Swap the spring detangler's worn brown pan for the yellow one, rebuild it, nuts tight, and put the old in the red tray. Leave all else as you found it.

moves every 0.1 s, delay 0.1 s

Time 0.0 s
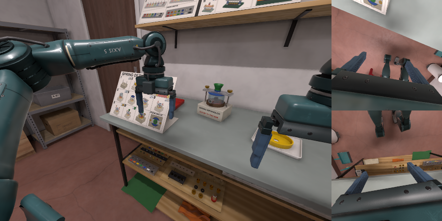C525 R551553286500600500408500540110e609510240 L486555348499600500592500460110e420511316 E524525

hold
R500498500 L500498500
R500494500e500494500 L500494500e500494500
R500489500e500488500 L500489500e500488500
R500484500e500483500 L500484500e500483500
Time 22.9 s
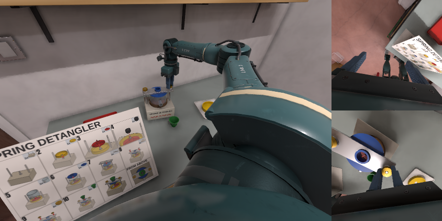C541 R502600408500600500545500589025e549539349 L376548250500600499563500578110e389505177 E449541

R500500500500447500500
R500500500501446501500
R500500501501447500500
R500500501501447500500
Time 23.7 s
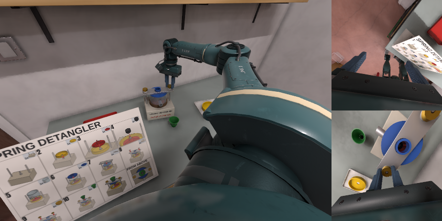C541 R502601407500600499409501542025e549540350 L376548250500600499563500578110e389505177 E449541

R500500501501447501500
R500500501501450501500
R500500501501469501500
hold
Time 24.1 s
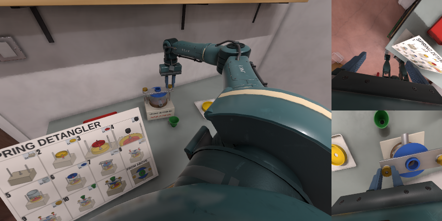C541 R502600407501600500405501469025e548539350 L376548250500600499563500578110e389505177 E449541

R499500501500498501500
hold
hold
R500500501500504501510
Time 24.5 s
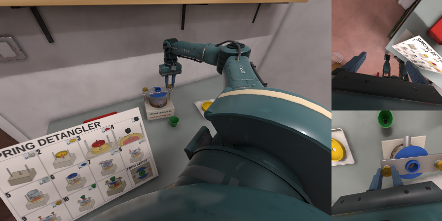C541 R502600408501600500406500465025e548540350 L376548250500600499563500578110e389505177 E449541

R500500501500510501509
R500500500500528500500
R500500499500546500500
R500500499500553500500
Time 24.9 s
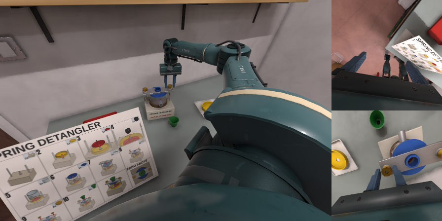C541 R502600408500600500400500495034e549540349 L376548250500600499563500578110e389505177 E449541

R500500500499555500500e499498500
R500501500499555500500
R500500500500555500500
R500500500500555500500
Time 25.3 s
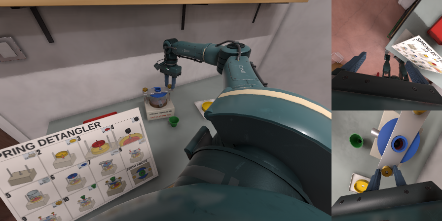C541 R502601407500600500429500570034e549540349 L376548250500600499563500578110e389505177 E449541

R500500500500555500500
R500500500499555500500e499497500
R500500500499555500500
R500499500500555500500
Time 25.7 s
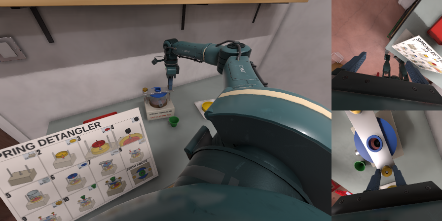C541 R502601408500600500504500600034e549540349 L376548250500600499563500578110e389505177 E449541

R500500500500555500500
R500500500500556500500
R500500500499555500500
R500500500499555500500e499498500
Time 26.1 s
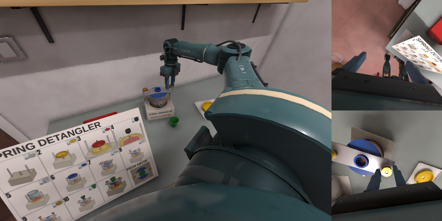C541 R502601407500600500577500564034e549540349 L376548250500600499563500578110e389505177 E449541

R500500500500555499500
R499500500500555499500
R499500500499555500500
R500500500499555500500
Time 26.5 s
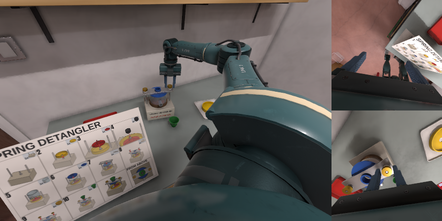C541 R502600408500600500599500486034e549539349 L376548250500600499563500578110e389505177 E449541

R500500500500555500500e500497500
R500500500500556500500
R500500500500556500500
R501501500499555500500
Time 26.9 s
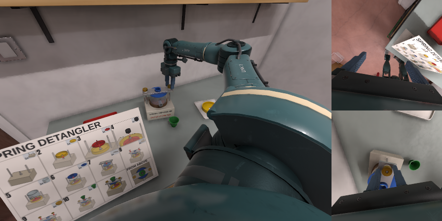C541 R502600408500600500555500416034e549538349 L376548250500600499563500578110e389505177 E449541

R500500500499555500500
R500500500499555500500
R500500500500551500486e499498501
R500500500500529500500
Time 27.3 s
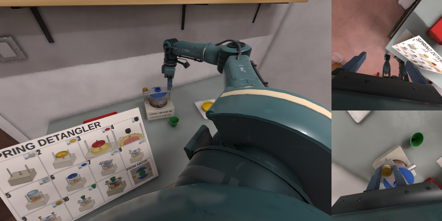C541 R502601408500600500476500403034e549539349 L376548250500600499563500578110e389505177 E449541

R500499500500502500500
R500500500500474500500
R500500500500454500500
R500500500500446500500
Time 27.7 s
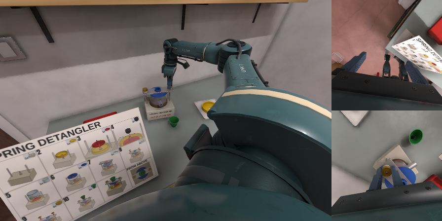C541 R502601408500600500486500401025e549538349 L376548250500600499563500578110e389505177 E449541

R500500500501445500500
R500500500501445500500e500498500
R500500500501445500500
R500499500501445500500
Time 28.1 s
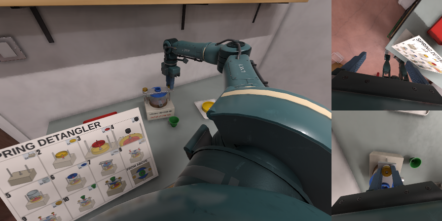C541 R502601407500600500564500423025e548539349 L376548250500600499563500578110e389505177 E449541

R500499500501445500500
R500499500501445501500
R500499500501445501500
R500500500501444501500e501499500
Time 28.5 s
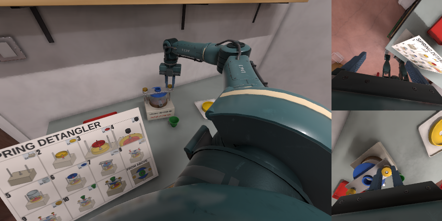C541 R502600407501600500600499496025e549539349 L376548250500600499563500578110e389505177 E449541

R500500500501444501500
R500499500500445501500
R500499500500445501500
R500499500500445501500
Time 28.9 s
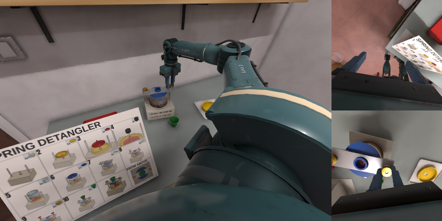C541 R502600407501600500570500572025e549539349 L376548250500600499563500578110e389505177 E449541

R500499500500445501500
R500499500501445501500e501498500
R500499500501445501500
R500499500500445500500
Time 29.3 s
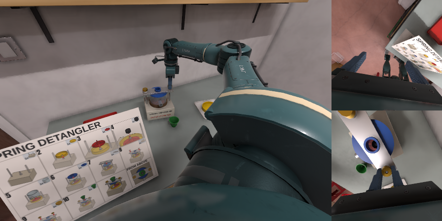C541 R502601407500600500494500600025e549539349 L376548250500600499563500578110e389505177 E449541

R500499500501444500500
R500499500501444500500
R500500500501445500500
R500500500501445500500e500499500
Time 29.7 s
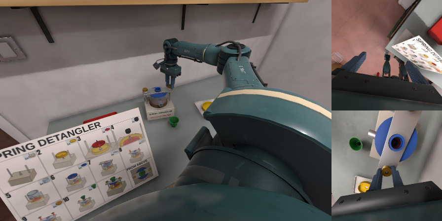C541 R502601407500600500421500562025e549540349 L376548250500600499563500578110e389505177 E449541

R500500500500445500500
R500500500500445500500
R500500500501448501500
R500500500500468501500
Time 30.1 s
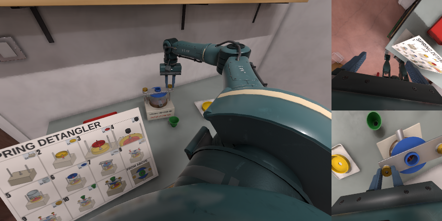C541 R502600408500600500401500484025e549540349 L376548249500600499563500578110e389505177 E449541

R500500500500489500500
hold
hold
R500500500500503500510
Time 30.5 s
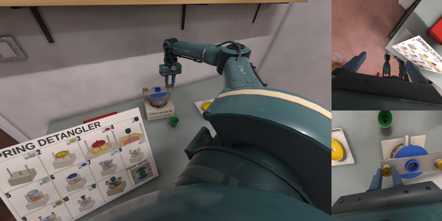C541 R502600408500600500406500466025e549540349 L376548250500600499563500578110e389505177 E449541

R500500500500509500509
R500500500500527500500
R500500500500546500500e499495500
R500500500499554500500
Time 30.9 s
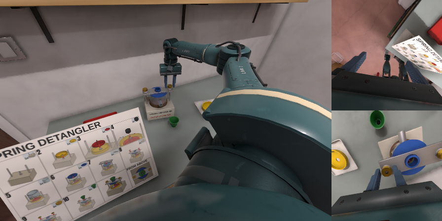C541 R502600408500600500400500494034e549540349 L376548250500600499563500578110e389505177 E449541

R500499500500555500500
R500500500500555500500
R500500500500555500500
R500500500499555500500
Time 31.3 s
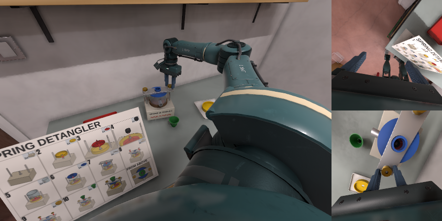C541 R502600408500600500429500570034e549539349 L376548250500600499563500578110e389505177 E449541

R500500500499555500500
R500500500500555500500
R500500500500555500500
R500500500500555500500e500497500
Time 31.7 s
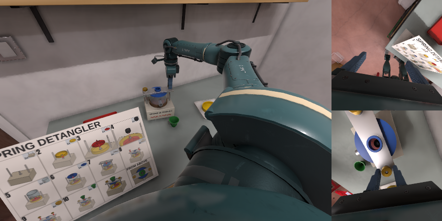C541 R502600408500600500504500600034e549539349 L376548250500600499563500578110e389505177 E449541

R500500500499555500500
R500500500499555500500
R500500500500555500500
R500500500500556500500
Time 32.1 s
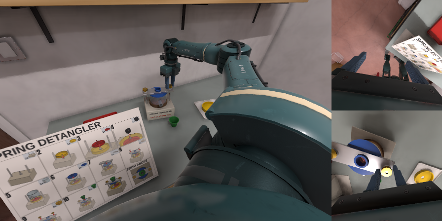C541 R502600408500600500577500564034e549539349 L376548250500600499563500578110e389505177 E449541

R500500500499556500500
R500500500499555499500e499497499
R500500500500555499500
R499500500500555500500
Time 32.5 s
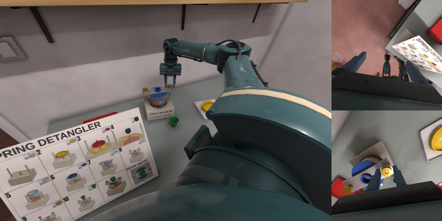C541 R502600408500600500599500485034e549539349 L376548250500600499563500578110e389505177 E449541

R500500500500555500500
R500500500499555500500
R500500500499555500500
R500500500500555500500e500497500
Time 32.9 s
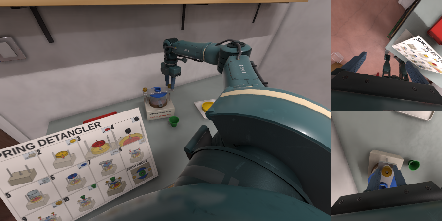C541 R502600408500600500555500417034e549539349 L376548250500600499563500578110e389505177 E449541

R500500500500555500500
R500500500499555500500
R500500500499551500486
R500500500500529500500
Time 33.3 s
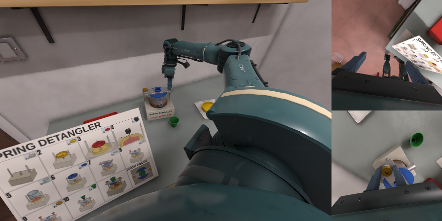C541 R502601408500600500476500403034e548539349 L376548250500600499563500578110e389505177 E449541

R500500500500502500500
R500500500500475500500
R500500500500455500500
R500500500501446500494e500498500
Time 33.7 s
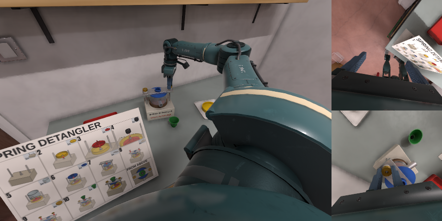C541 R502601408500600500486500401025e548539349 L376548250500600499563500578110e389505177 E449541

R500500500501445500500
R500500500501445500500
R500500500501444500500
R500500500501444500500
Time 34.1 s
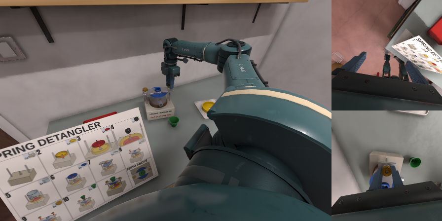C541 R502600407500600500564499423025e548538349 L376548250500600499563500578110e389505177 E449541

R500500501501445501500
R500500501501445501500
R500500501501445501500e500497500
R500500501501445501500
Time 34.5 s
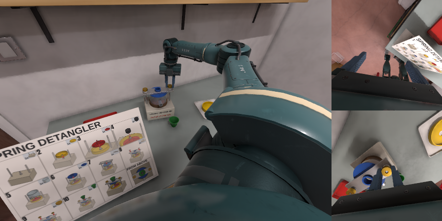C541 R502600407501600500600499496025e548539350 L376548250500600499563500578110e389505177 E449541

R500500501501445501500
R500500501501445501500
R499500501501445501500
R499500500500444501500
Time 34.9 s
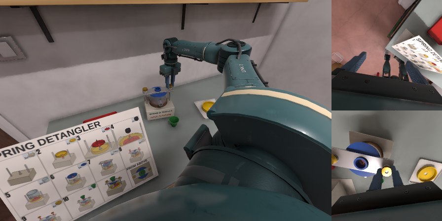C541 R502600407501600500570500572025e549538349 L376547250500600499563500578110e389505177 E449541

R499500500500445501500
R499500500500445501500
R499500500500445501500e500499500
R499500500500444501500
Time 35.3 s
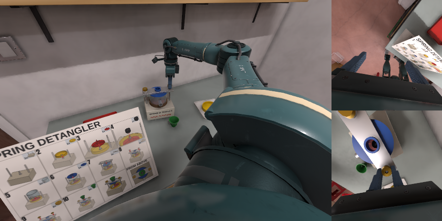C541 R502600408501600500494500600025e549539349 L376548250500600499563500578110e389505177 E449541

R499500500500444501500
R499500500500445501500
R499500500500445501500
R499500500501445501500e501499500
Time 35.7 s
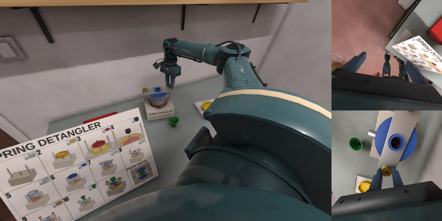C541 R502600408501600500422501562025e548540349 L376548250500600499563500578110e389505177 E449541

R499500500501444501500
R500500499500444501500
R500500499500449501500
R500500499500468501500
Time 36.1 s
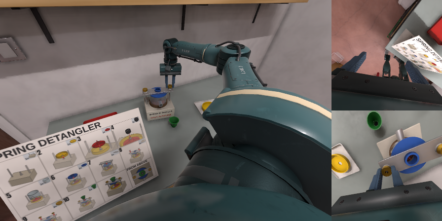C541 R502600408501600500401501484025e549540349 L376548250500600499563500578110e389505177 E449541

hold
hold
hold
R500500499500503500510
R500500499500510500509
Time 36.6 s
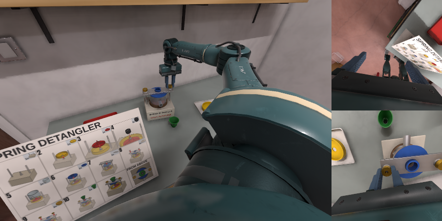C541 R502600408500600500406500465025e549540349 L376548249500600499563500578110e389505177 E449541

R500500500500528501500
R501500501500546501500e500497500
R501500500499554500500
R500499500499555500500
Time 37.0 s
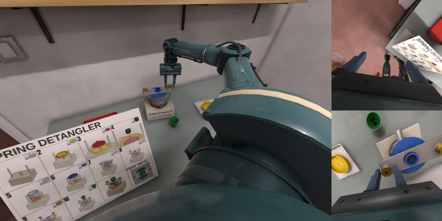C541 R502600408500600500400500505034e549540349 L376548249500600499563500578110e389505177 E449541

R500500500499555500500
R500501500500555500500
R500500500500555500500
R500500500500555500500e500497500
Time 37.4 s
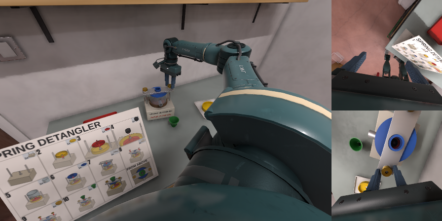C541 R502600408500600500436500577034e549539349 L376548250500600499563500578110e389505177 E449541

R500500500499555500500
R500500500499555500500
R500500500499556500500
R500500500500556500500
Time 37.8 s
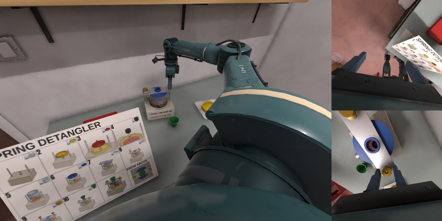C541 R502600408500600500515500599034e549539349 L376548250500600499563500578110e389505177 E449541

R500500500500555499500
R500500500499555499500
R500500500499555500500e499497500
R500500500500555500500
